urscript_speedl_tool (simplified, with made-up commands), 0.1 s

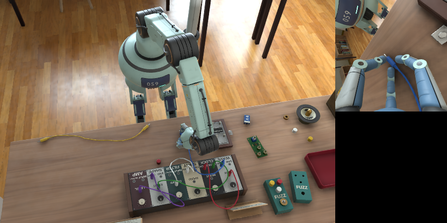R 82 1180 740, -27 75 60, 31 66 -69, 24, tips 0 -21 146, 18 9 146, -17 10 146. Base. Camera 1199, 1 80 60, 100 -1 0

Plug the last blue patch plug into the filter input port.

speedl(in_tool([0.000, 0.000, 0.000, 0.00, 0.00, 0.00]), a=5)
rq_move(220)
set_thumb([0.000, 0.040, 0.000])
set_index([-0.046, -0.023, -0.004])
set_middle([0.037, -0.029, 0.004])
set_base([0.000, 0.000, 0.00])
